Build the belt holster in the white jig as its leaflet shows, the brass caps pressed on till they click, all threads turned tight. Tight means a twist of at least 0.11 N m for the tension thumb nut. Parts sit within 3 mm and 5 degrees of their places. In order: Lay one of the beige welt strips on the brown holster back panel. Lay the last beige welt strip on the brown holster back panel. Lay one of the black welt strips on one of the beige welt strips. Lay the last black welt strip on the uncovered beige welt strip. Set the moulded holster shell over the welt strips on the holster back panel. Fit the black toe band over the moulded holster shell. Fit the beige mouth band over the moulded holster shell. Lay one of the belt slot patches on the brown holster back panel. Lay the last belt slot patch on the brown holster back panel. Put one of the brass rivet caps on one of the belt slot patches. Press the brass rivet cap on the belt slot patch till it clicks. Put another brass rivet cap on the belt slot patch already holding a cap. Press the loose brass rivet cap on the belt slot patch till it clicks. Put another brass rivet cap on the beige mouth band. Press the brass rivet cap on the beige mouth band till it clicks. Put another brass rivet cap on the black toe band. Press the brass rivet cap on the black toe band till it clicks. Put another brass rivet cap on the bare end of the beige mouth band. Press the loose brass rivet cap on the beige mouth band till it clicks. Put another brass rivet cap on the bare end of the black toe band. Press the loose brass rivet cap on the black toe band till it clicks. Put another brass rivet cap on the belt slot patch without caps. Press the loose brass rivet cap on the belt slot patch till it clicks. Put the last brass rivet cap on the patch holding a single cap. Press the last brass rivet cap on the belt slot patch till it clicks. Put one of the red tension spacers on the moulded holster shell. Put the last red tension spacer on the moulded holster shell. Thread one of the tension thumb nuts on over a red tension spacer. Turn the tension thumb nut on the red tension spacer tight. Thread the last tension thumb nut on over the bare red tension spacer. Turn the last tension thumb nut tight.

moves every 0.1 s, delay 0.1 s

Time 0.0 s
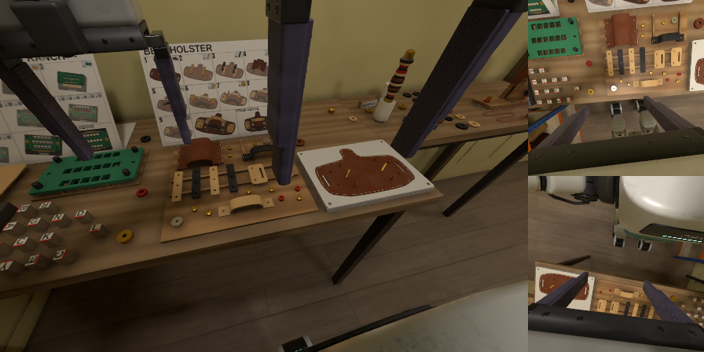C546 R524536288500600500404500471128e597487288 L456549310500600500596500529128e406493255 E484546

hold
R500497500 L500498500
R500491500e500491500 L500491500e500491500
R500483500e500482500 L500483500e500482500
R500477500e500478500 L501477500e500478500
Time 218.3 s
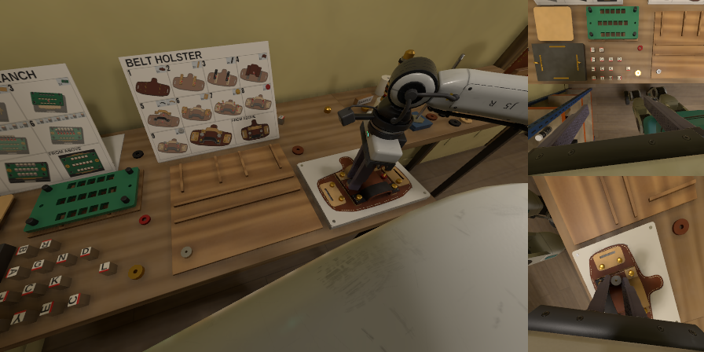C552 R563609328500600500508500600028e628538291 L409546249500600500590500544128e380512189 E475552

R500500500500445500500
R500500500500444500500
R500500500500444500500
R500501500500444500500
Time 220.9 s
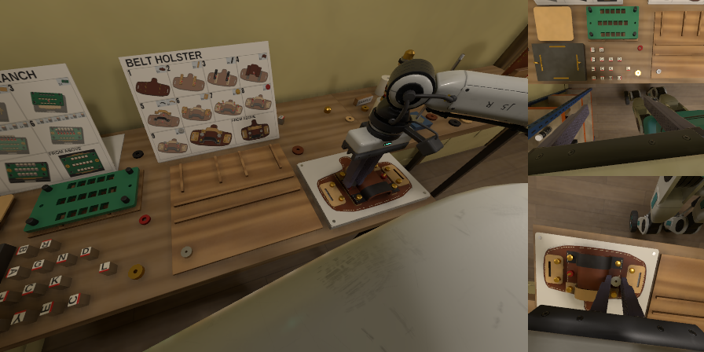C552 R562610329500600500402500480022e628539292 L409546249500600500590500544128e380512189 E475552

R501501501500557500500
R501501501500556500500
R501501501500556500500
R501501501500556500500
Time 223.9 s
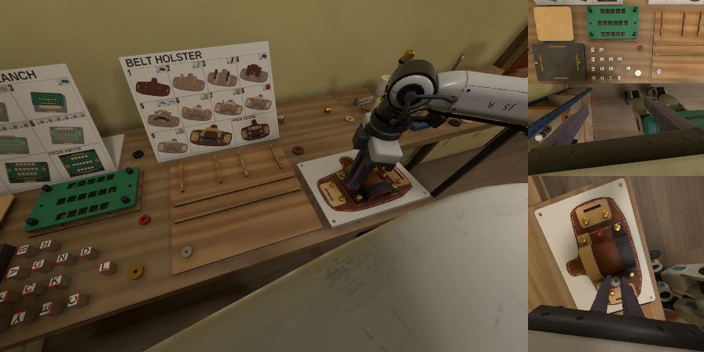C552 R563610329500600500486500401022e628538291 L409546249500600500590500544128e380512189 E475552

hold
hold
R500499500500496500500
R500498500500477500500
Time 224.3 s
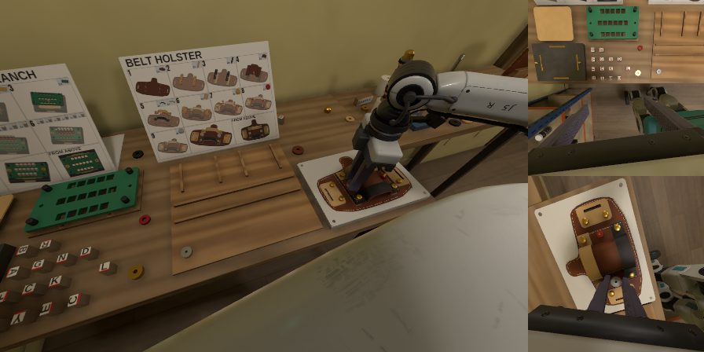C552 R563611328500600500487500401028e628538291 L409546249500600500590500544128e380512189 E475552

R500497500500456500500
R500497500500446500500
R500498501500444500500
R499499501500444500500
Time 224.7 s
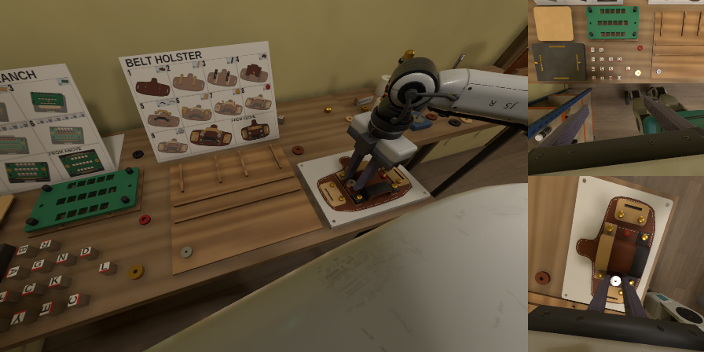C552 R563609328500600500550500413028e628538291 L409546249500600500590500544128e380512189 E475552

R499500500500444500500
R500500500500444500500
R501500500500444500500
R501500500500445500500
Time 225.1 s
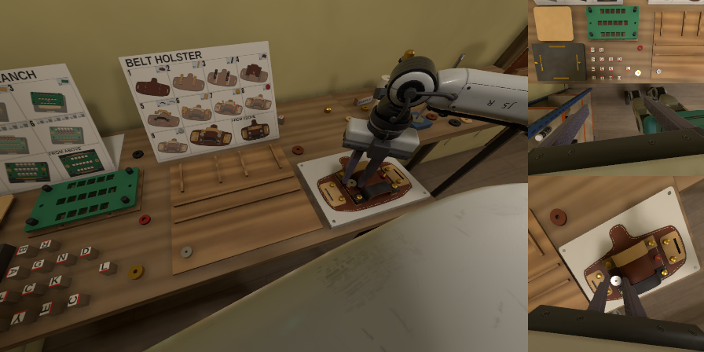C552 R562609329500600500595500470028e628539292 L409546249500600500590500544128e380512189 E475552

R500500500500445500500
R500500500500444500500
R500500500500444500500
R500500500500444500500
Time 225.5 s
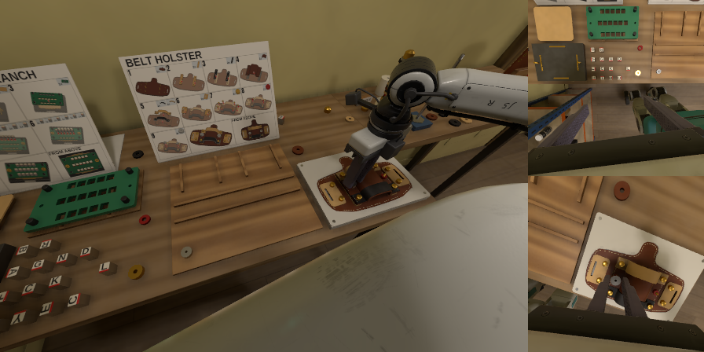C552 R563609329500600500580500560028e628539292 L409546249500600500590500544128e380512189 E475552

R500500500500444500500
R500500500500444500500
R500500500500445500500
R500500500499445500500
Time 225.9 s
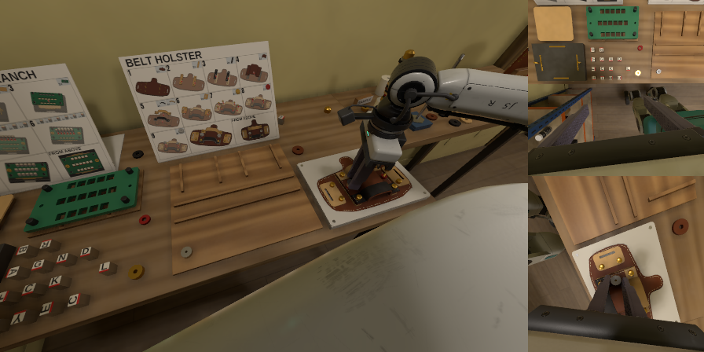C552 R563609329500600500508500600028e628538291 L409546249500600500590500544128e380512189 E475552

R500500500499444500500
R500500500500444500500
R500500500500444500500
R500500500500444500500
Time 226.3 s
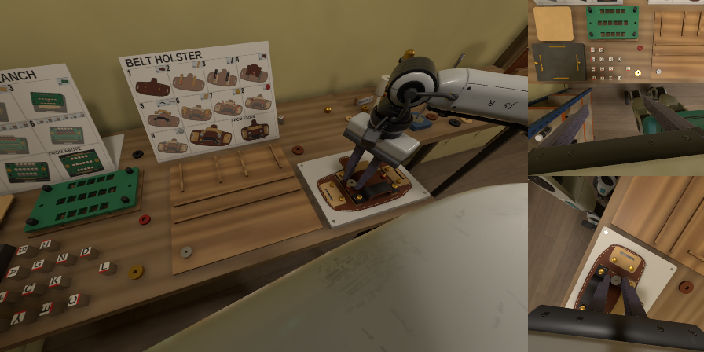C552 R562609329500600500439500579028e628539291 L409546249500600500590500544128e380512189 E475552

R500500500500444500500
R500500500500445500500
R500501500500445500500
R500503500500444500500
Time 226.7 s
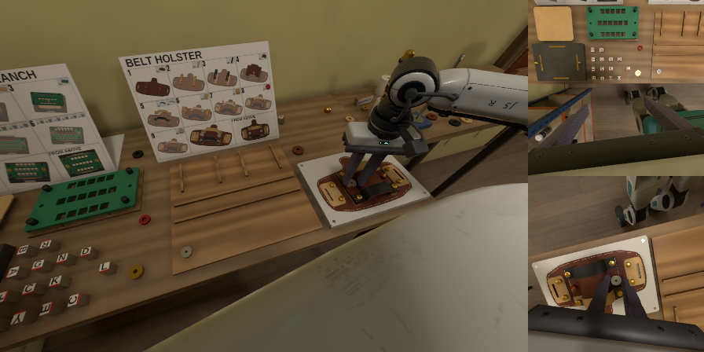C552 R562609329500600500400500496028e628538291 L409546249500600500590500544128e380512189 E475552

R500503500500448500500
R500502500500468500500
R500501500500489500500
R500501500500498500500
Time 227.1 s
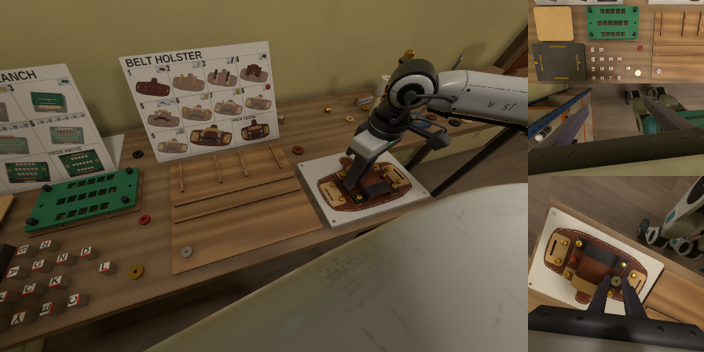C552 R562610329500600500420500440028e628538291 L409546249500600500590500544128e380512189 E475552

hold
R500501500500500500472
hold
hold
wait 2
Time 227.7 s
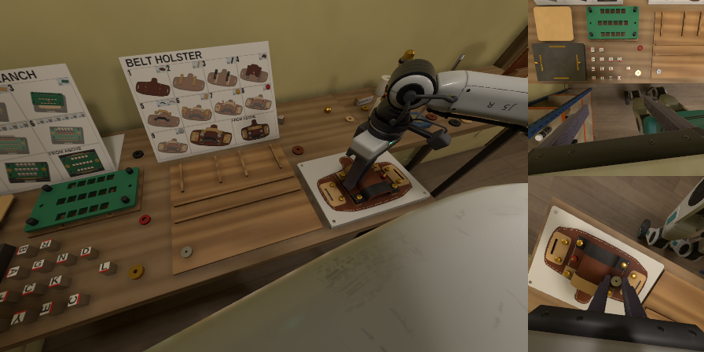C552 R562610328500600500420500439023e628538291 L409546249500600500590500544128e380512189 E475552

hold
R500501501500504500500
R500501501500524500500
R500501501500545500500
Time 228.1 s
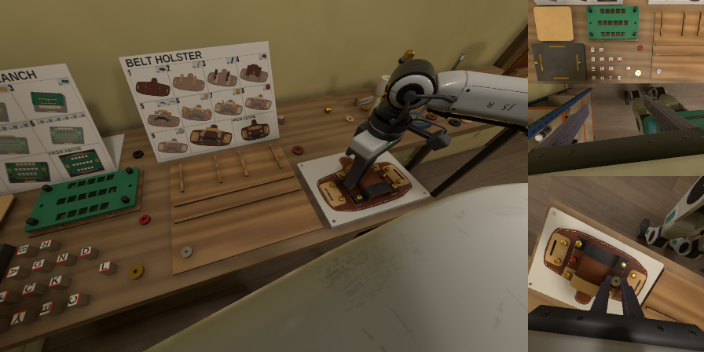C552 R562610329500600500416500445022e628538291 L409546249500600500590500544128e380512189 E475552

R500501501500554500500
R500501501500556500500
R501501501500557500500
R501501501500557500500
